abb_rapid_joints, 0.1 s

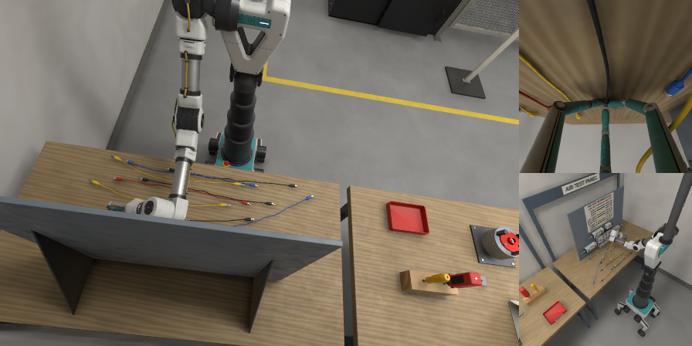R joints 34 -2 -1 48 -48 -93 43, 589 -428 815, -11 -73 -68, 80 -47 37, 12, tips 0 -11 199, 7 8 197, -13 8 199. Torso joints 456. Base. Camera 911 23 1964, -45 7 -89, -10 99 13
MoveAbsJ [34.3,-2.4,-0.8,48.4,-47.9,-92.8,43.1], vmax, fine, tool0;
g_MoveTo 11.9;
Set_thumb [0.0,-11.3,199.4];
Set_index [7.4,7.8,196.6];
Set_middle [-13.1,7.6,199.2];
Set_torso [456.4];
Set_base [0.0,0.0,0.0];

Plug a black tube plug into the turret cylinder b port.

MoveAbsJ [34.0,-2.5,-0.7,49.7,-47.9,-93.4,42.2], vmax, fine, tool0;
g_MoveTo 0.0;
Set_thumb [0.0,-6.2,198.1];
Set_index [7.0,-0.4,195.4];
Set_middle [-13.1,7.4,199.3];
